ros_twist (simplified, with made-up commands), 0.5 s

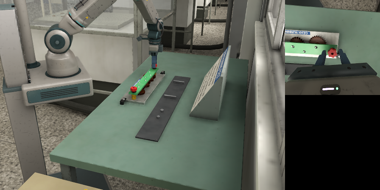R 571 88 72, 0 0 -100, 53 85 0, 43. Base. Camera -75 -1343 632, 34 84 -43, 93 -37 0

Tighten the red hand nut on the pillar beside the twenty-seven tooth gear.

twist: {linear: {x: 0.001, y: 0.000, z: 0.001}, angular: {x: 0.01, y: -0.01, z: 0.09}}
gripper: {position: 0.003}
cmd_vel: {linear: {x: 0.000, y: 0.000}, angular: {z: 0.000}}
